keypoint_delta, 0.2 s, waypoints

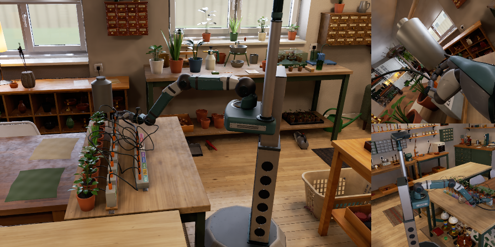R -452 796 1982, -95 7 -32, -32 -3 95, 0, tips 21 36 106, 20 52 109, 6 45 63. Base. Camera 909, 0 39 92, 100 -1 0

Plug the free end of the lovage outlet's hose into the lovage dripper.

R504492502506503482494502518t494482508i496525507m500501507 B500500500
